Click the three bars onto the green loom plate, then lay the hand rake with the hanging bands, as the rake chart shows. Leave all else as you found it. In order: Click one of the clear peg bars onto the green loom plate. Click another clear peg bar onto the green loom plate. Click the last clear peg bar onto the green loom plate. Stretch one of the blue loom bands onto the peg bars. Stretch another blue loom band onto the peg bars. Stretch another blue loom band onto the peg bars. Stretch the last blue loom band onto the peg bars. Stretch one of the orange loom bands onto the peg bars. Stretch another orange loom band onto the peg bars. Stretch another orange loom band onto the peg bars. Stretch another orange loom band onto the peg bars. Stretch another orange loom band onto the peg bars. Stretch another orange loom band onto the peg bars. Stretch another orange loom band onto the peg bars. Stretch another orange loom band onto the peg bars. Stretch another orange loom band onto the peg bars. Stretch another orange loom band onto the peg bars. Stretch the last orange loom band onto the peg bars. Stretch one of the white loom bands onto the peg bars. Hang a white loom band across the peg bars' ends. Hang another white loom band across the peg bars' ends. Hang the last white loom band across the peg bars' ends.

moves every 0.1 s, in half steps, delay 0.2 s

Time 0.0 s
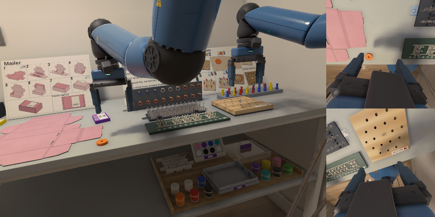C517 R574535419500600500600500507094e610496351 L458542390500600500600500507094e505502328

hold
R500494500 L500494500
R500480500e500482500 L500480500e500482500
R500462500e500464500 L500464500e500464500
R500454500e500456500 L501454499e500456500
R501454499e500458500 L501454499e500458500
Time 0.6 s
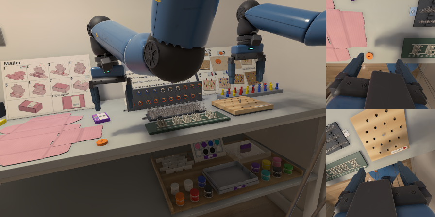C517 R574531419500600500600500507094e610494351 L458539391500600500600500507094e505501328

R501460499e500460500 L500460500e500460500
R500476500e501466499 L500474500e501466499
R500492500
hold
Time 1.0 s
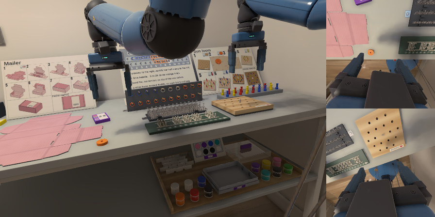C517 R574522419500600500600500507094e610485351 L458529391500600500600500507094e505491329

hold
hold
hold
R519500491503500500500 L526500495
R542502480 L551500491503500500500
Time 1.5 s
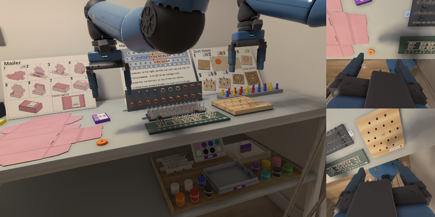C517 R574522419500600500600500507094e610483351 L458529391500600500600500507094e505489328

R561506471504500502500 L571500489506500500500
R571506468507500502500 L585500487506500500500
R576508465508500500500 L591502484506500500500
R579508465507500499500 L591502484506500500500
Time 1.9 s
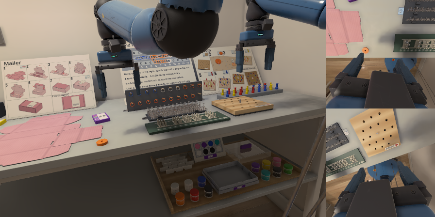C517 R582522416500600502600500507094e615487345 L468529389500600502600500507094e511492323

R579508465507500499500 L590504485506500500500
R579508465506500500500 L591504487506500500500
R576508465506500500500 L591502487507500499500
R572506466507500499500 L590502485507500499500
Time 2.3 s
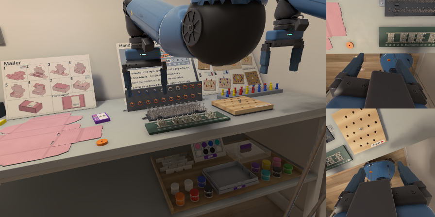C517 R597524409499600508600500507094e624492331 L486530386499600506600501507094e520495312

R561506471506500500500 L590502485504500499500
R546504479504500499500 L585502487504500499500
R526502490 L574504489504500499500
L558504492504500499500
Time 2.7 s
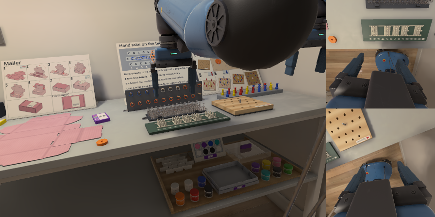C517 R614526401499599513600500507094e630495319 L506530382498599511600501507094e525495300

R500500500 L533502497
hold
hold
hold
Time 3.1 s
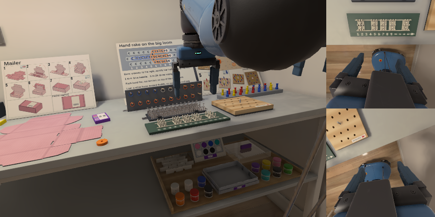C517 R618526399499599514600500507094e631495316 L521531380498599514600501508094e524495295

hold
B505506496
B514516491
B523526485
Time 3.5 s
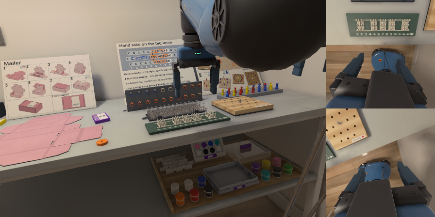C517 R618526399499599514600500507094e631495316 L521531380499599514600500508094e524495295

B528532481
B531535479
B530534480
B526529483
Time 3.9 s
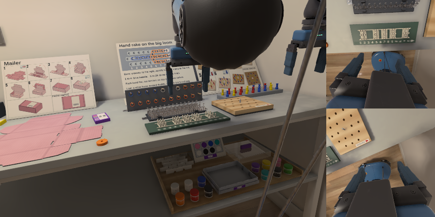C517 R613526405500599514600500503094e621495322 L515531390499599514600500503094e514495305

B518520487
B509509493
hold
hold
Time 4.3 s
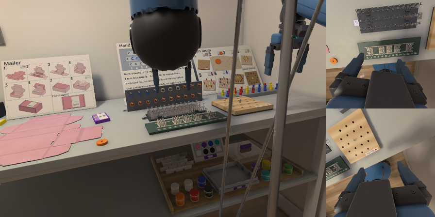C517 R604526415501599514600499498094e610495331 L506532405501599513600500498094e502495320

hold
hold
hold
hold
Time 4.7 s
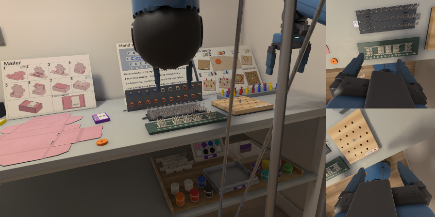C517 R606526414500599514600500498094e610495331 L507531404500599514600500498094e502495320

R500500500
hold
hold
L504512510497526503460
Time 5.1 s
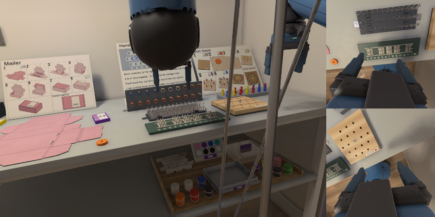C517 R605526414501599514600500498094e609495331 L506531405500599514600500498094e501495320

L505526523494552505460
L507532529493564507460
L509532530493568507460
L509530527494570505460
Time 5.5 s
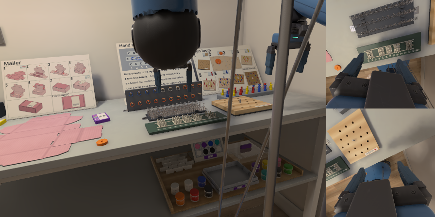C517 R605526414501599514600500498094e609495331 L507534407500599511598502478087e502495323

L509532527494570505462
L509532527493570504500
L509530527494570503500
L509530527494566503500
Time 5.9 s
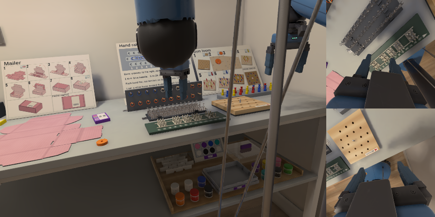C517 R605526414501599514600500498094e609495331 L509541414500600506573504431054e502495331

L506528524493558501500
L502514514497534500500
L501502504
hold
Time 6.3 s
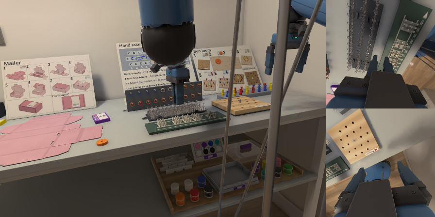C517 R605526414501599514600500498094e609495331 L511548419500600500530500405020e503494340

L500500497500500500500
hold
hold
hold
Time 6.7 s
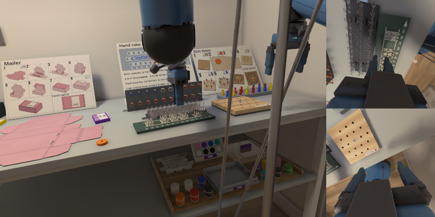C517 R605526414501599514600500498094e609495331 L511549420500600500526500403020e503494341

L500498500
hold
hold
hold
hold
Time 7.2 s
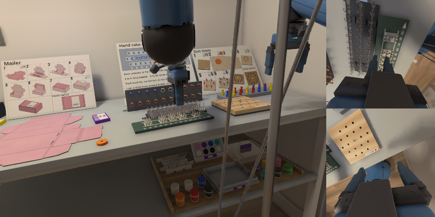C517 R605526414501599514600500498094e609495331 L511549420500600500526500403020e503494341

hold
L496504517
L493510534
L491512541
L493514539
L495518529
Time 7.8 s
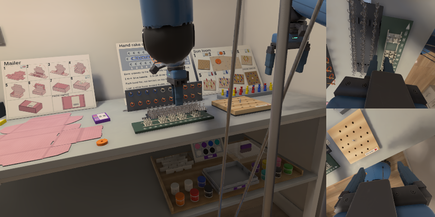C517 R605526414501599514600500498094e609495331 L511550424500600500526500403020e503494344

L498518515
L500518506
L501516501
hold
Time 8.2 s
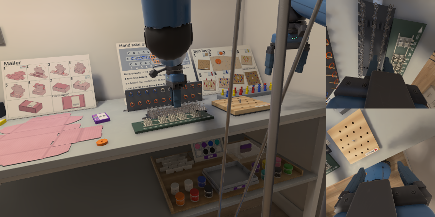C517 R605526414501599514600500498094e609495331 L509554430500600499526499403020e504492350

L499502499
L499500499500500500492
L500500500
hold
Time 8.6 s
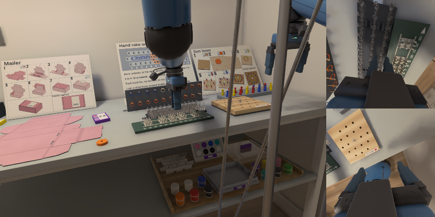C517 R605526414501599514600500498094e609495331 L509556430500600500526500403020e504492351

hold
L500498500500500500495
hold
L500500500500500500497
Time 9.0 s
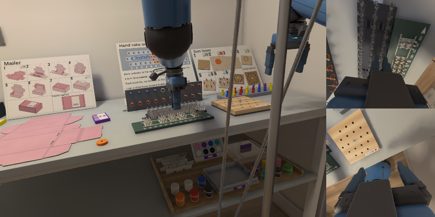C517 R605526414501599514600500498094e609495331 L509556430500600500526500403012e504492351

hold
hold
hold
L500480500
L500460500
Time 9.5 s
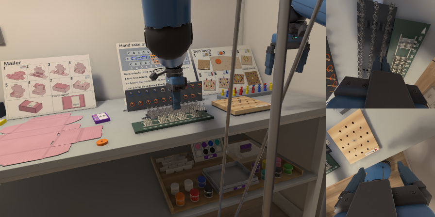C517 R605526414501599514600500498094e609495331 L509556430500600500526500403007e504492351

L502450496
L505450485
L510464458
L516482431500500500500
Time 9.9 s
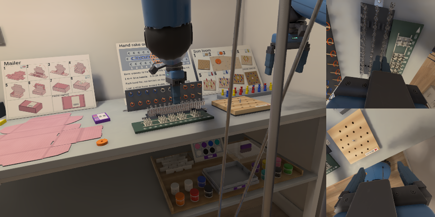C517 R605526414501599514600500498094e609495331 L510549430500600500526500403007e504492350

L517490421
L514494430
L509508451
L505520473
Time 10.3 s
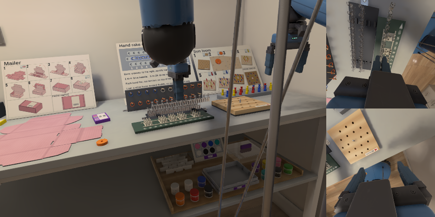C517 R605526414501599514600500498094e609495331 L512543417500600500526500403007e503495338

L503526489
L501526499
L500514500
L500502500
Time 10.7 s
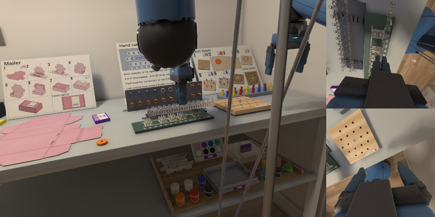C517 R605526414501599514600500498094e609495331 L514547410500600500526500403007e502495331

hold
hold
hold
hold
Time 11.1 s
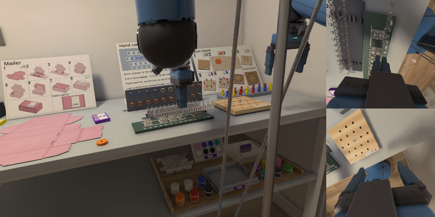C517 R605526414501599514600500498094e609495331 L514549410500600500526500403007e502495331

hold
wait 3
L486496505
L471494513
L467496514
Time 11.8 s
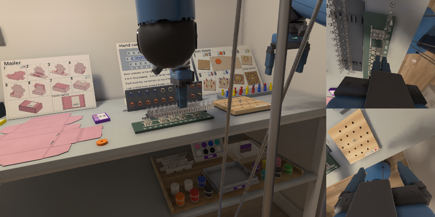C517 R605526414501599514600500498094e609495331 L514549410500600500526500403007e502495331

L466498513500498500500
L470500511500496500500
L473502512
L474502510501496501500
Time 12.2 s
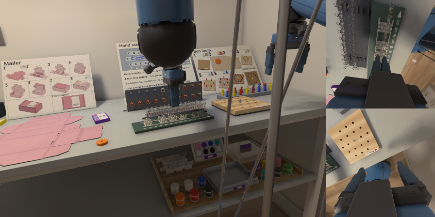C517 R605526414501599514600500498094e609495331 L507548413500600500526500404007e502495333

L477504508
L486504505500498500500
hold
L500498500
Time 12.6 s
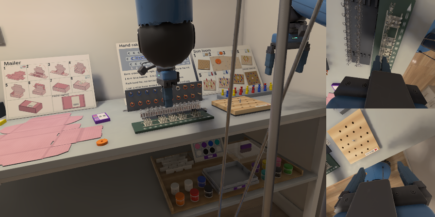C517 R605526414501599514600500498094e609495331 L501549415500600500529500404007e502495335

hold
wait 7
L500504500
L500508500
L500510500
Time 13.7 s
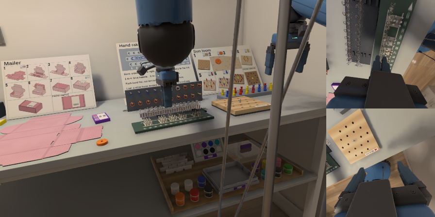C517 R605526414501599514600500498094e609495331 L501549415500600500529500404007e502495335

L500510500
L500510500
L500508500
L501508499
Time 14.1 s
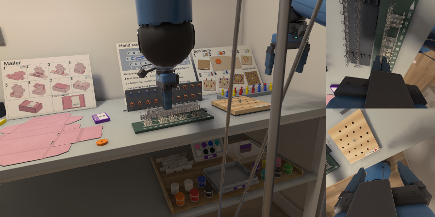C517 R605526414501599514600500498094e609495331 L501551416500600500529500404007e502495335

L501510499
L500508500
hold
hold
